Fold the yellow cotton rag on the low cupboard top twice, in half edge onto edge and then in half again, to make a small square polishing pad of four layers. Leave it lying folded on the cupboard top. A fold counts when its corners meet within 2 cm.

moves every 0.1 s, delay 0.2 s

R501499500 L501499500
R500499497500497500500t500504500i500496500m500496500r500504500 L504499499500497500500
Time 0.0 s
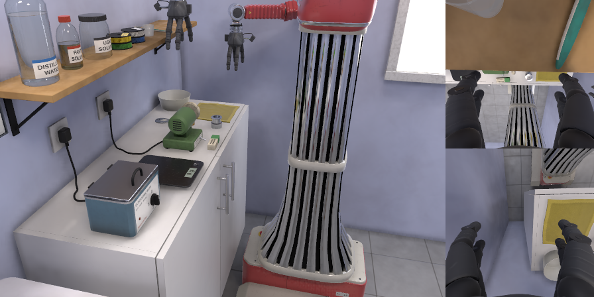C527 R518623716500600500475500403126t518426647i518574647m482574647r482426647e600559721 L463579623500600500525500597126t518574647i518426647m482426647r482574647e490517546

R500500493500493500500t500507500i500493500m500493500r500507500 L508498498500493500500
R500501488500488500500t500510500i500490500m500490500r500510500 L513498496500488500500
R499502483500484500500t500510500i500490500m500490500r500510500 L518499495500484500500
R498503478500482500500t500509500i500490500m500490500r500510500 L523499494500482500500
R497504474500482500500t500507500i500489500m500489500r500511500 L527499493500482500500
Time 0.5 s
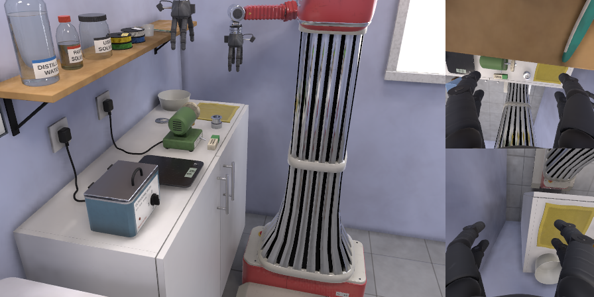C527 R518624713500600500488500401114t518435647i518565647m482565647r482435647e600559720 L467579622500600500512500599126t518574647i518426647m482426647r482574647e490517544

R497505471500482501500t500505500i500489500m500489500r500511500 L529500492500482500500
R498507469500482501500t500505500i500489500m500489500r500511500 L532500492500482500500
R498507470500482500500t500506500i500489500m500489500r500511500 L532502492500482500500
R497508470500481500500t500507500i500489500m500489500r500511500 L532505492500481499500
R497509471500482500500t500508500i500489500m500489500r500511500 L526511492500481499500
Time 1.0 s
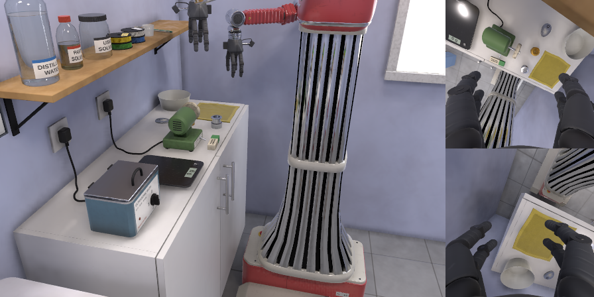C527 R516628698500600500523500403088t518446647i518549647m482549647r482451647e596561718 L482579618499600500477500597126t518574647i518426647m482426647r482574647e491521537

R498510471500482500500t500509500i500489500m500489500r500511500 L521519493500482500500
R497511471499482500500t500509500i500488500m500488500r500512500 L512525495500482500500
R497513472499482500500t500509500i500488500m500488500r500512500 L502528497500482499500
R498515473500481500500t500509500i500493500m500493500r500507500 L494530498499481499500
R498516474500481500500t500510500i500494500m500494500r500506500 L490530500500481500500
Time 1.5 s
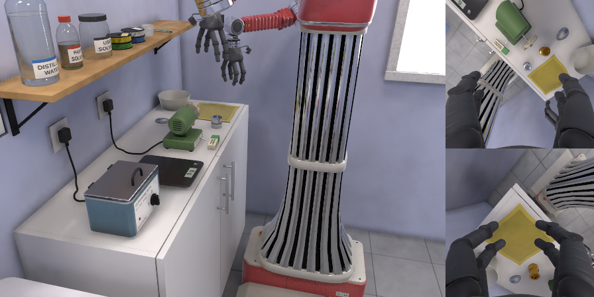C527 R514634682500600500555500416059t518458647i518533647m482533647r482467647e591565713 L492589615500600500445499584126t518574647i518426647m482426647r482574647e495529533

R498518476500482500500t500510500i500496500m500496500r500504500 L488528501500482501500
R498521478500482500500 L488528501500482500500
R499522482500482501500t500507498i500488497m500488497r500512497 L488525501500482500500
R499521487500482501500t500502500i500499500m500499500r500501500 L487522501500482501500
R500519492500482500500t500501500i500499500m500499500r500501500 L490519501500482501500
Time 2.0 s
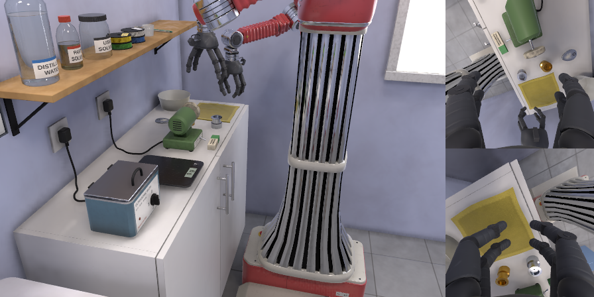C527 R513645669500600500581500441037t518472647i518525647m482525647r482475647e584568706 L486606615501600500420501559126t518574647i518426647m482426647r482574647e498537534

R500516495500482500500t500502501i500505501m500505501r500495501 L492515501500482501500
R500511498500484500500 L494510501500484500500
R501507499500488500500t500502500i500502500m500502500r500498500 L496506500501488500500
R501504500499493500500 L498503500501493501500
L500501500500497501500
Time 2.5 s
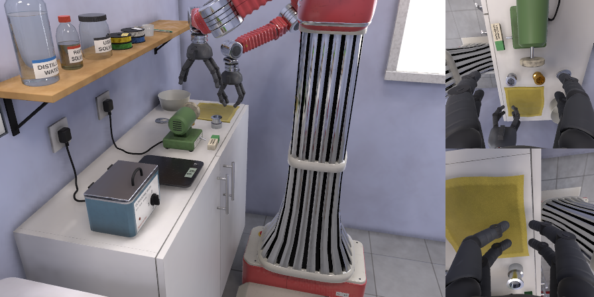C527 R512654665500600500595500469032t518476647i518524647m482524647r482476647e580568703 L481615615501600500405501531126t518574647i518426647m482426647r482574647e501542537

hold
L501499500
hold
hold
hold
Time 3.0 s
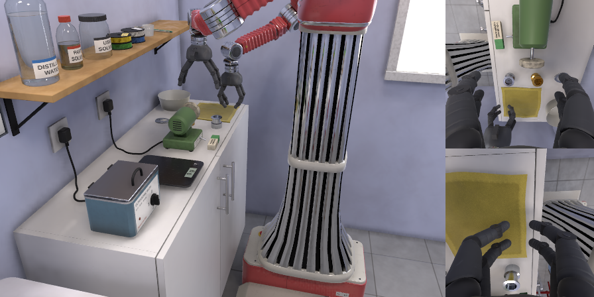C527 R512655665500600500596500473032t518476647i518524647m482524647r482476647e580568703 L481616616500600500404500527126t518574647i518426647m482426647r482574647e502543537

hold
R501498500 L501497500
hold
hold
hold
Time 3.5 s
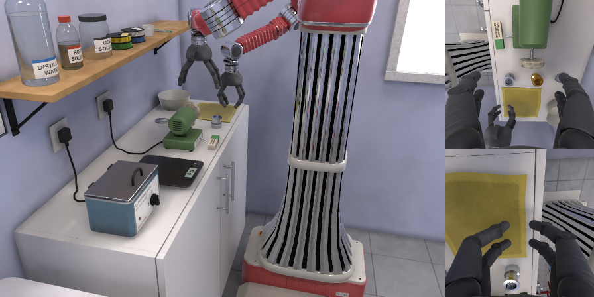C527 R512655665500600500596500473032t518476647i518524647m482524647r482476647e580568703 L481616616500600500404500527126t518574647i518426647m482426647r482574647e502543537

R501505500
R501513500
R502516500
R501515499
R501512499
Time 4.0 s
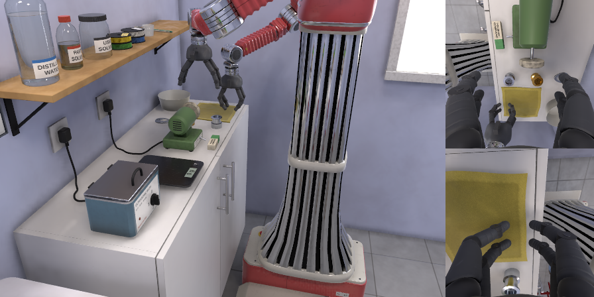C527 R513659665501600500596499473032t518476647i518524647m482524647r482476647e580569702 L481616616500600500404500527126t518574647i518426647m482426647r482574647e502543537

R501508500t500502500i500498500m500498500r500502500
R503504500t500504499i500495499m500495499r500505499
R504501499t500510497i500485496m500485496r500515496
R506501499t500519493i500474489m500474489r500527489
R506500499t500525488i500466482m500466482r500534482
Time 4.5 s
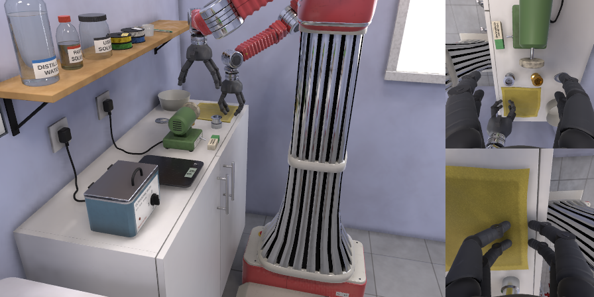C527 R513664665500600500596500473027t518478646i518521646m482521646r482479646e579570699 L481616615500600500404500527126t518574647i518426647m482426647r482574647e502543537

R505500498t500521490i500473485m500473485r500527485
R505500499t500516493i500477488m500476488r500524488
R505499499m500475487r500524487
R505499499t500517492i500476486r500525486
Rt500517492i500476487r500525487
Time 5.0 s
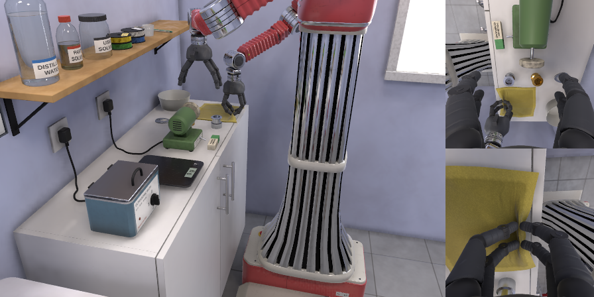C527 R515664665500600500596500473001t518491643i518508642m482509642r482492642e581570699 L481616616500600500404500527126t518574647i518426647m482426647r482574647e502543537

Rt500515493i500478488m500477488r500523488
R501500500t500516492i500476487m500476487r500525487
Rt500518491i500474485m500473485r500527485
R501501500t500519490m500473484
Ri500473484m500472484r500527484
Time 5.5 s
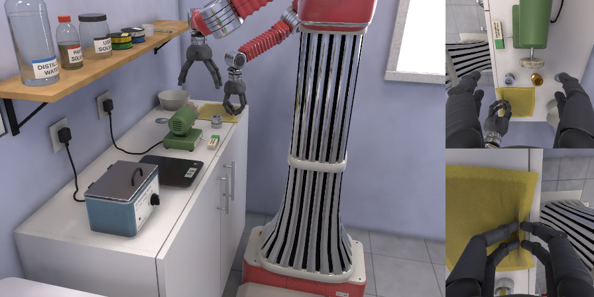C527 R516664664500600500596500473001t518491643i518508643m482509643r482492643e582570700 L481616616500600500404500527126t518574647i518426647m482426647r482574647e502543537

R501500500
R501496500
R499490500r500528484
R496482501
R492476502m500472483
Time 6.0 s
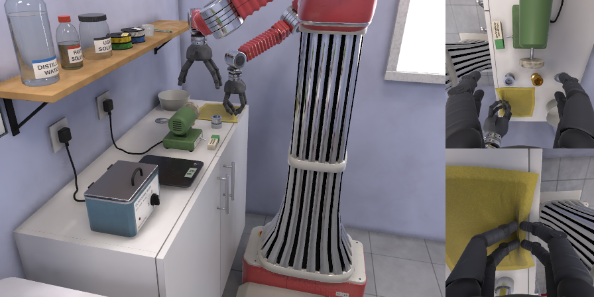C527 R516663664500600500596500473001t518491644i518508643m482508643r482492643e582570700 L481616616500600500404500527126t518574647i518426647m482426647r482574647e502543537

R487476503r500528483
R483478504
R479483504
R476489505
R474495506
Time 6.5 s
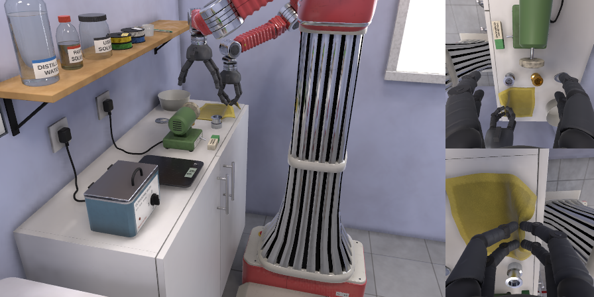C527 R510652666500600500596500473001t518491644i518508643m482509644r482492644e579568703 L481616616500600500404500527126t518574647i518426647m482426647r482574647e502543537

R475500505
R477503506
R480505505
R486504503501499501500
R491503502
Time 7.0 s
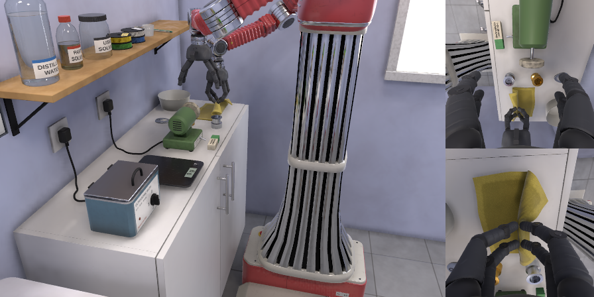C527 R496652669501600499596499473001t518491644i518508643m482509644r482492644e568565699 L481616616500600500404500527126t518574647i518426647m482426647r482574647e502543537

R497501501
hold
hold
R500499500
hold
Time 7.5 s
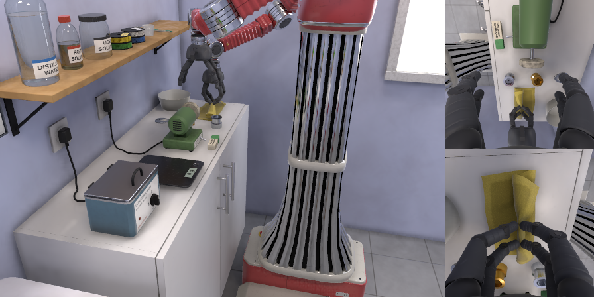C527 R492654670500600500597500474001t518491644i518508643m482509644r482492644e565565696 L481616616500600500404500527126t518574647i518426647m482426647r482574647e502543537

hold
hold
hold
hold
hold
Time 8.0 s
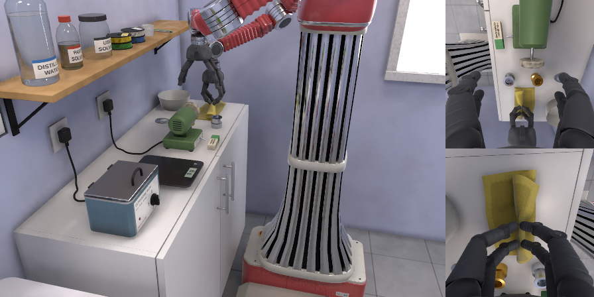C527 R492654670500600500597500474001t518491644i518508643m482509644r482492644e564565696 L481616616500600500404500527126t518574647i518426647m482426647r482574647e502543537

R497503500500500502500
R493508501501500505500
R491510500502500506500
R491509499502499506500
R493507499501499507500
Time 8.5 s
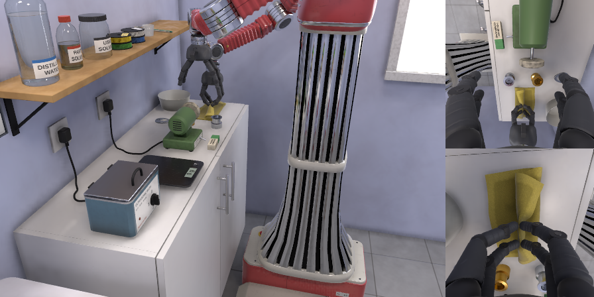C527 R490656671495600501596505474001t518491644i518508643m482509644r482492644e564565695 L481616616500600500404500527126t518574647i518426647m482426647r482574647e502543537

R496505500501500506500m500472483
R499501501501500503500t500513494i500481491m500480490r500519490
R500499500t500500499i500498500m500497499r500503499
Rt500491502i500510503m500509502r500490502
Rt500490503i500513504m500511503r500488503
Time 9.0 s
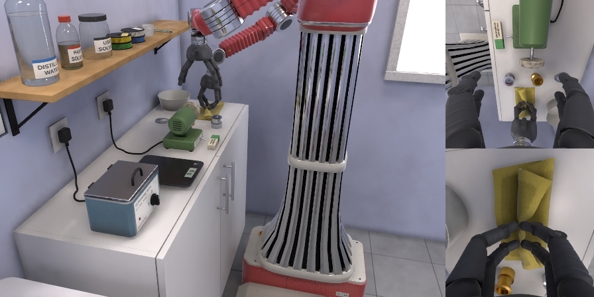C527 R487660671487599503596514475001t518490644i518508643m482509644r482492644e565566693 L481616616500600500404500527126t518574647i518426647m482426647r482574647e502543537

Rt500490503i500515504m500512503r500487503
Rt500496501i500507501m500506501r500494501
Ri500501500r500499500
R500499500500500501500t500501500
R497499501501500504500t500501500m500499500
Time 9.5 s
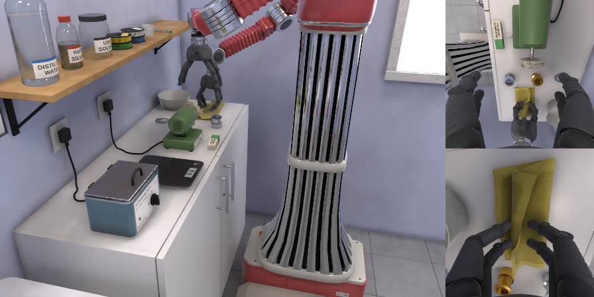C527 R487660670487599503596514475026t518479647i518521647m482520647r482479647e565566693 L481616616500600500404500527126t518574647i518426647m482426647r482574647e502543537

R494499502502500506500
R491499503502500507500
R490499503502500508500
R491499502502500508500
R493499501502500507500
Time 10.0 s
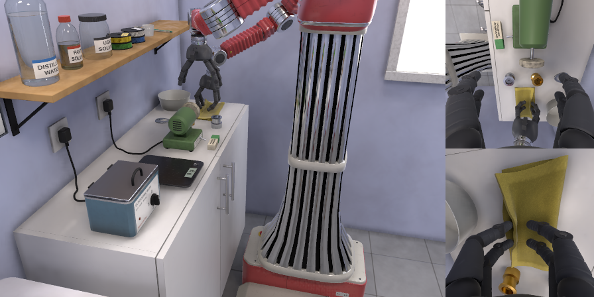C527 R483660672478597506594523476023t518480647i518520647m482519647r482480647e566566693 L481616616500600500404500527126t518574647i518426647m482426647r482574647e502543537

R497499501501500504500
hold
hold
hold
R501494500
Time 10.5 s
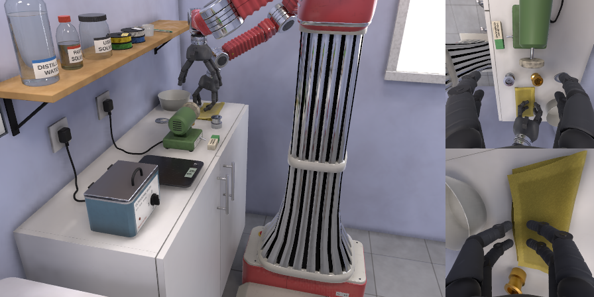C527 R480660672470595508592531476023t518480647i518520647m482519647r482480647e567567693 L481616616500600500404500527126t518574647i518426647m482426647r482574647e502543537

R501490500
R502485501499503500500
R504481504498508499500t500499500i500501500m500502500r500499500
R505480508497518498500t500495500i500505500m500505500r500495500
R507481510495528497500t500492500i500508500m500509500r500492500
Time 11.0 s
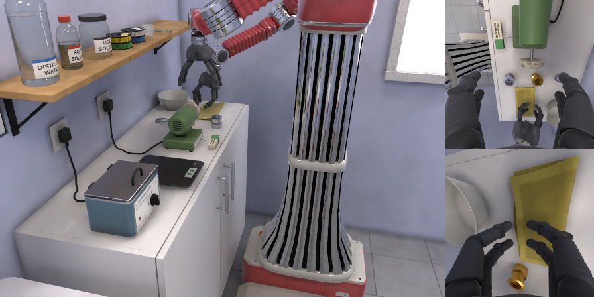C527 R481655673471595508591530473023t518480647i518520647m482519647r482480647e568567695 L481616616500600500404500527126t518574647i518426647m482426647r482574647e502543537

R508484514494533496500t500489500i500511500m500511500r500489500e501497506
R509487517493535496500t500491500i500510500m500510500r500490500
R509492519493534496500
R511497520493535496500r500497500e502499504
R511502519494534496500e499496505
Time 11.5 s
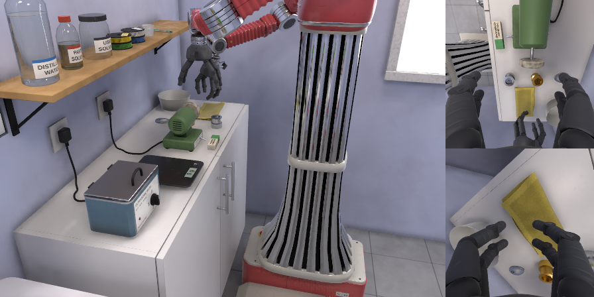C527 R485647680482598511564520425046t518469647i518531647m482531647r482469647e570566699 L481616616500600500404500527126t518574647i518426647m482426647r482574647e502543537

R510505518494534496500e499499501
R508508516493535496500
R506510511493534496500
R503508505495530496500
R502506502496524497500
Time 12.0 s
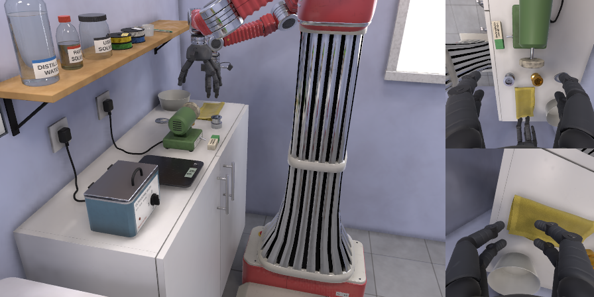C527 R490650690495600505505505400050t518467647i518533647m482533647r482467647e571566700 L481616616500600500404500527126t518574647i518426647m482426647r482574647e502543537

R500502500497514499500
R501500501499505500500
hold
R501499500
hold
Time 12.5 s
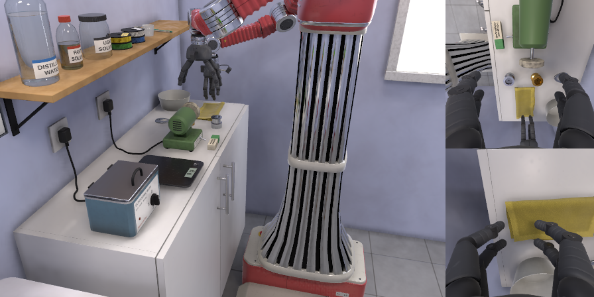C527 R491653691500600500475500403050t518467647i518533647m482533647r482467647e568567696 L481616616500600500404500527126t518574647i518426647m482426647r482574647e502543537

hold
R500506501498499500500
R499515503496499501500
R499518503496498501500
R499517501496498501500
R500513501496498501500
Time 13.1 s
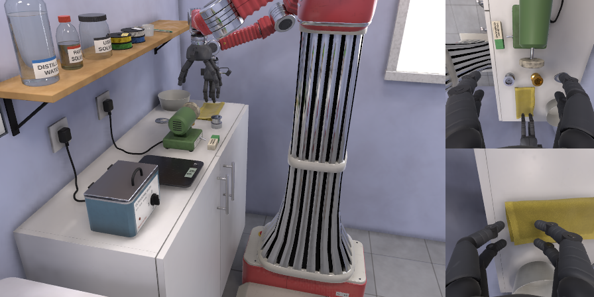C527 R491658691499600496477496403050t518467647i518533647m482533647r482467647e567567695 L481616616500600500404500527126t518574647i518426647m482426647r482574647e502543537

R501509500496498502500
R501504500
R501501500499500500500
hold
Rt500502500i500498500m500498500r500502500
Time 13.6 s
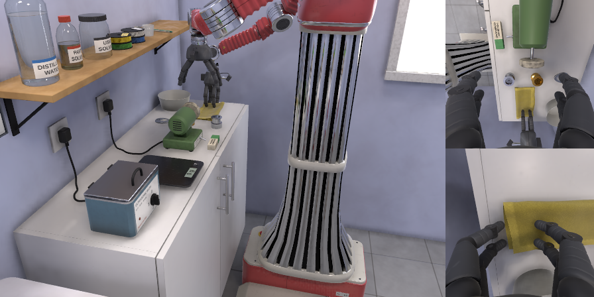C527 R490663691497599490480490403050t518467647i518533647m482533647r482467647e564566692 L481615616500600500404500527126t518574647i518426647m482426647r482574647e502543537

Rt500504499i500494499m500494499r500506499
Rt500513497i500481495m500482496r500518496
Rt500521494i500470490m500471491r500529491
Rt500517495i500476492m500476493r500523493
Rt500511498i500487497m500487497r500513497
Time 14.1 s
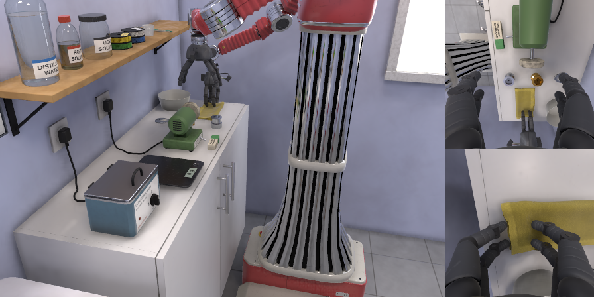C527 R490664691498599490480490403032t518475645i518523645m482523645r482477645e564566692 L481616616500600500404500527126t518574647i518426647m482426647r482574647e502543537

Rt500503501i500498502m500497501r500503501
R501498500t500501501i500500502m500498501r500502501
Rt500497502i500505503m500503502r500497502
Rt500492502i500511503m500509503r500491503
Rt500491502i500513503m500511503r500489503
Ri500512502m500511502r500490502
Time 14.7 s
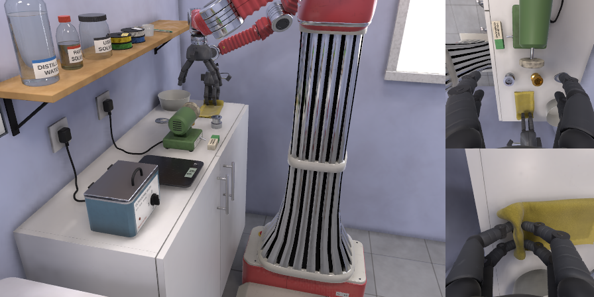C527 R490663691498599490479490403010t518485644i518511643m482513644r482487644e564566692 L481616616500600500404500527126t518574647i518426647m482426647r482574647e502543537

Rt500496501i500509502m500509502r500495501
Rt500499501i500501501m500500501r500501500
Rt500508498i500487497m500486496r500514496
Rt500517494i500473490m500472490r500527490
Rt500524489i500465483m500464482r500534483
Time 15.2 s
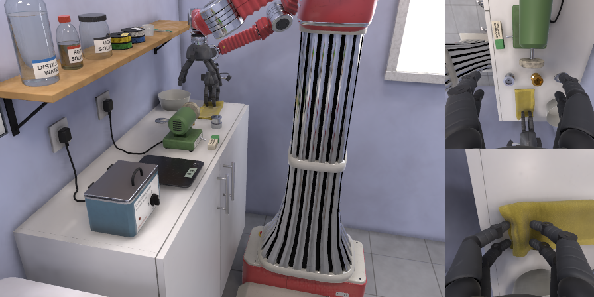C527 R490663691498599490479490403032t518477646i518525646m482524647r482476647e564566692 L481616616500600500404500527126t518574647i518426647m482426647r482574647e502543537

R500500500t500521491i500471485m500471485r500529485
Rt500515494i500479490m500477488r500524488
Rt500517493i500476488m500474486r500526486
R501500500t500518491i500475486m500472485r500528485
Rt500519491i500474486
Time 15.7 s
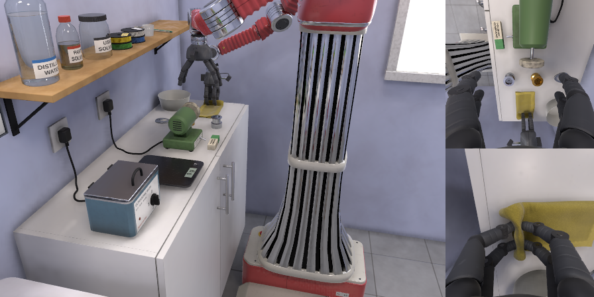C527 R490664691498599490479490403005t518488643i518509643m482510643r482490643e564566692 L481616616500600500404500527126t518574647i518426647m482426647r482574647e502543537

R501501500i500473485m500471484r500529484
hold
Rt500519490
R501497499501500500500
R501491498503500499500
R500484496505500499500t500520490i500473484
R500475494506500499500r500530483
R499471489506500499500m500471483
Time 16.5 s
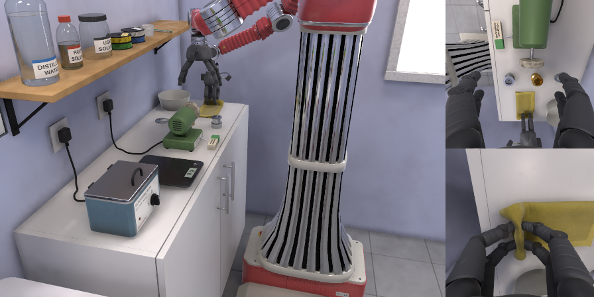C527 R490662691498600492479491403004t518489644i518509643m482510644r482490644e564566693 L481616616500600500404500527126t518574647i518426647m482426647r482574647e502543537

R497471484506500499500m500470483
R496476478506500498500e494496500
R495484472506500498500i500472484e488495495
R494495469506500499500r500531482e483494490
R495505469506500499500t500521489e479493485
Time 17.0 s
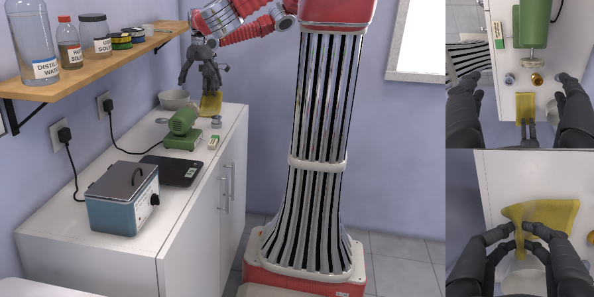C527 R489649685500600503479503402004t518489644i518509643m482510644r482490644e566566695 L481616616500600500404500527126t518574647i518426647m482426647r482574647e502543537

R496512472506500498500e477493481
R496515477506500498500e478494478
R497514483506500499500e482495478
R498510490505500499500e487496482
R500505495503500500500e492497489
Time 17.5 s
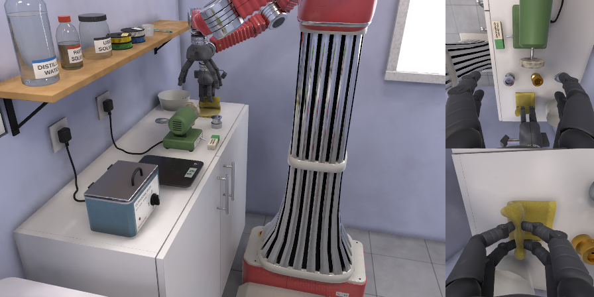C527 R486653670504599515480515403004t518488645i518508643m482509644r482489645e555563687 L481616616500600500404500527126t518574647i518426647m482426647r482574647e502543537

R501501497e495497496
Rr500532481e497498501
R500499500
hold
hold
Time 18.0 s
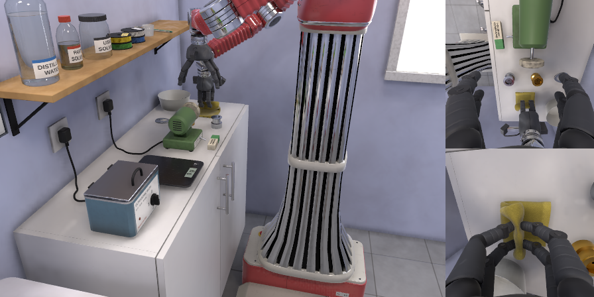C527 R485656667504598520480520404004t518488645i518508643m482509644r482489645e551561682 L481616616500600500404500527126t518574647i518426647m482426647r482574647e502543537

hold
R501502501501501500500
R501504503t500521489
R501502502500501500500t500514493i500482491m500480490r500522488
R501500500t500500499i500501500m500499499r500503498
Rt500489501i500514503m500513502r500489501
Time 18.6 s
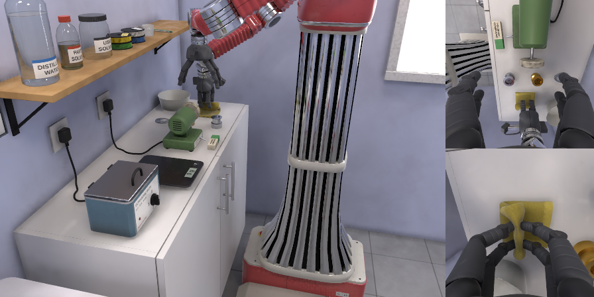C527 R485657667504598521479521405004t518488645i518508643m482509644r482489645e550561681 L481616616500600500404500527126t518574647i518426647m482426647r482574647e502543537

Rt500488502i500517504m500516503r500487502
Rt500488502i500517503m500516503r500486502
Rt500496501i500508501m500508501r500493501
Ri500502500m500502500r500498500
Ri500498500m500498500r500501500
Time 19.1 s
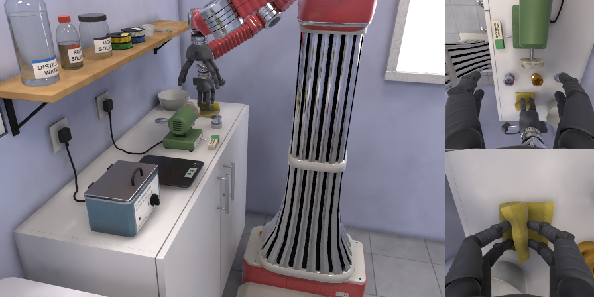C527 R485658667504598520478521405031t518476647i518523647m482523646r482477646e550561681 L481616616500600500404500527126t518574647i518426647m482426647r482574647e502543537

Rt500503499i500495499m500495499r500504499
Rt500501500i500499500m500499500r500501500
hold
hold
hold
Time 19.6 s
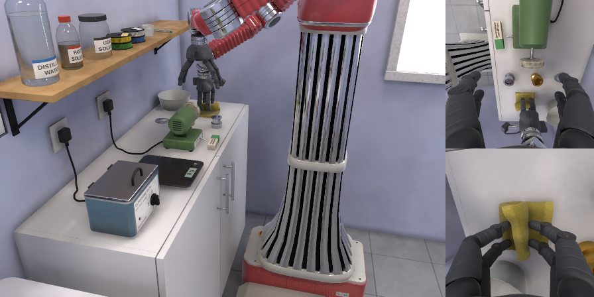C527 R485658667504598520478521405030t518477646i518523646m482523646r482477646e550561681 L481616616500600500404500527126t518574647i518426647m482426647r482574647e502543537

R500495499498500500500t500497500i500503500m500503500r500497500
R500491497497500501500t500494500i500506500m500506500r500493500
R500486496496500501500t500491500i500509500m500509500r500491500
R501484495495500501500
R500482494495500501500
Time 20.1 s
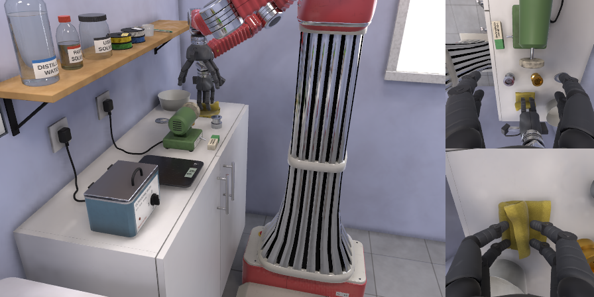C527 R485656667504598518478518404037t518474647i518526647m482526647r482474647e551561682 L481616616500600500404500527126t518574647i518426647m482426647r482574647e502543537

R501482494495500501500
R504482495495500501500
R508483497495500501500
R512487499495500501500
R514493500495500501500
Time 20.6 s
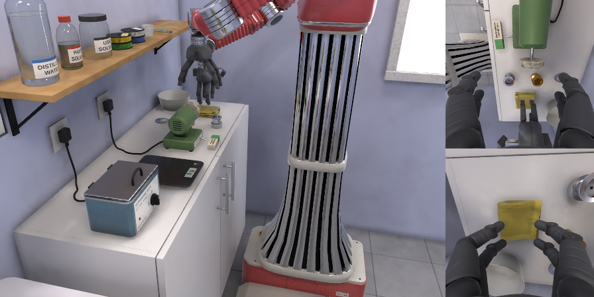C527 R485647663502600509478509403050t518467647i518533647m482533647r482467647e554560690 L481616616500600500404500527126t518574647i518426647m482426647r482574647e502543537

R512497500496500501500
R508499501497500500500
R504500501498500500500
hold
hold
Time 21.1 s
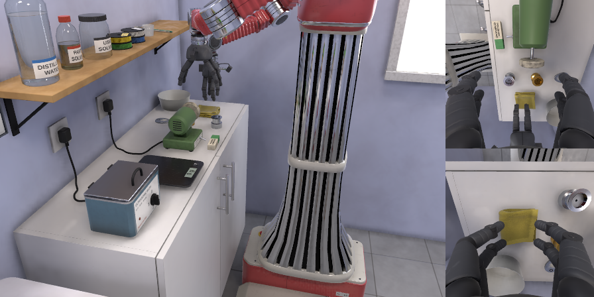C527 R491644663500600501478501402050t518467647i518533647m482533647r482467647e561561698 L481616616500600500404500527126t518574647i518426647m482426647r482574647e502543537

hold
R501508500
R501517500
R501522499
R501523500
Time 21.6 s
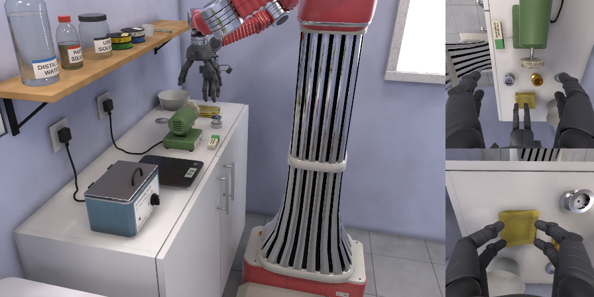C527 R491647663500600500478500402050t518467647i518533647m482533647r482467647e561562697 L481616616500600500404500527126t518574647i518426647m482426647r482574647e502543537

R501521500
R501518500
R501513499
R501508500
hold
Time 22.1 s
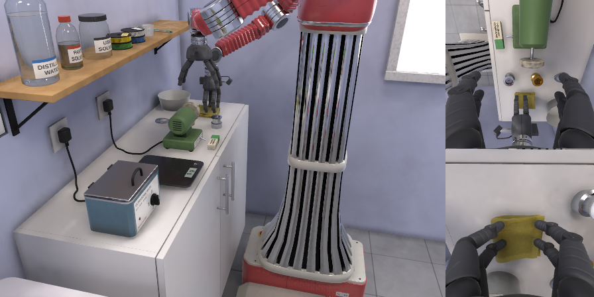C527 R491659663500600500478500402050t518467647i518533647m482533647r482467647e560564691 L481616616500600500404500527126t518574647i518426647m482426647r482574647e502543537

hold
hold
hold
R501495500
R501489500t500498500i500502500m500502500r500498500
R501481500t500495500i500505500m500505500r500494500
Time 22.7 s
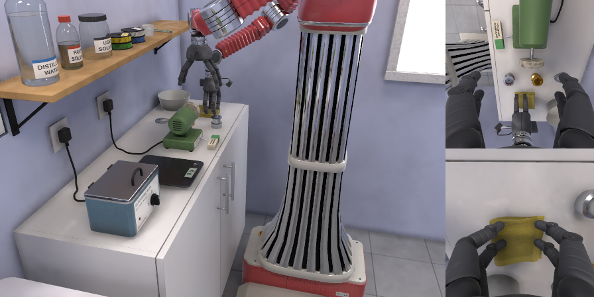C527 R491660663500600500478500402050t518467647i518533647m482533646r482467647e560564690 L481616616500600500404500527126t518574647i518426647m482426647r482574647e502543537

R502476501t500492500i500508500m500508500r500491500
R504473502t500490500i500511500m500511500r500489500
R506473501t500489500i500512500m500512500r500489500
R507473501t500489500i500512500m500512500r500488500
R509473502t500488500i500512500m500512500r500488500
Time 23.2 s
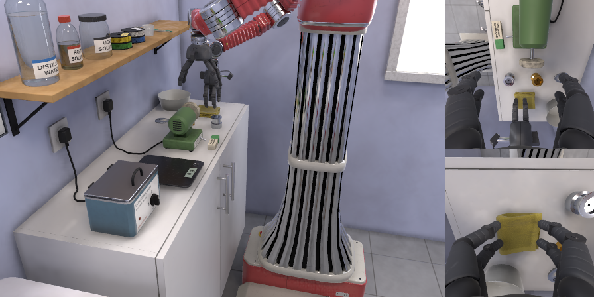C527 R492651664500600500478500402065t518459647i518540647m482540647r482459647e562563696 L481616616500600500404500527126t518574647i518426647m482426647r482574647e502543537

R510475503t500488500i500512500m500512500r500488500
R511476504t500489500i500512500m500512500r500488500
R512478503t500489500i500512500m500512500r500488500
R512481503t500489500i500511500m500511500r500488500
R509485503t500488500i500511500m500511500r500489500
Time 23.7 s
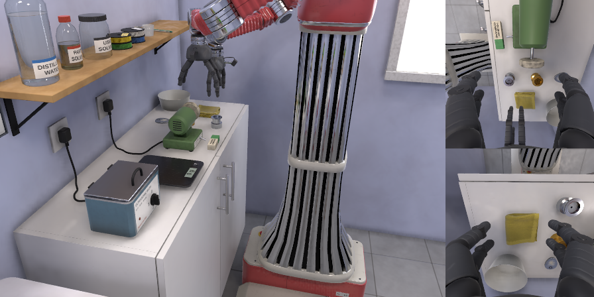C527 R497637665500600500478500402101t518441647i518558647m482558647r482442647e567560705 L481616616500600500404500527126t518574647i518426647m482426647r482574647e502543537

R506491502i500508500m500508500r500492500
R504495501
hold
hold
hold
